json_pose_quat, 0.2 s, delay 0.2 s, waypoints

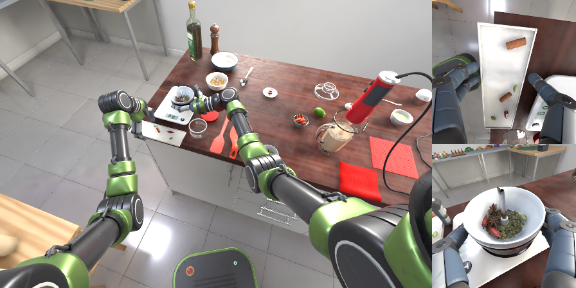R 788 36 59, 71 61 -35, 65 -76 0, 99, tips 0 -57 145, 12 59 147, -12 58 146. L 683 207 16, 3 -1 -100, 89 -45 3, 83, tips 0 50 145, 12 -49 147, -12 -50 147. Base. Head -9 56. Camera 106 -10 696, 55 -8 -83, -15 -99 0
{"right": {"position": [0.788, 0.036, 0.059], "rotation": [0.196, -0.770, -0.287, -0.535], "gripper": 0.099, "thumb": [0.000, -0.057, 0.145], "index": [0.012, 0.059, 0.147], "middle": [-0.012, 0.058, 0.146]}, "left": {"position": [0.683, 0.207, 0.016], "rotation": [0.014, 0.851, 0.525, 0.010], "gripper": 0.083, "thumb": [0.000, 0.050, 0.145], "index": [0.012, -0.049, 0.147], "middle": [-0.012, -0.050, 0.147]}, "base": [0.000, 0.000, 0.000], "head": [-0.149, 0.979]}

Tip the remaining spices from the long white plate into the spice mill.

{"right": {"rotation": [0.197, -0.770, -0.284, -0.537], "gripper": 0.084, "thumb": [0.000, -0.029, 0.145], "index": [0.012, 0.036, 0.147], "middle": [-0.012, 0.032, 0.147]}, "left": {"position": [0.660, 0.164, 0.014], "rotation": [0.024, 0.849, 0.528, 0.017], "thumb": [0.000, 0.051, 0.145]}, "base": [0.001, 0.000, 0.000]}
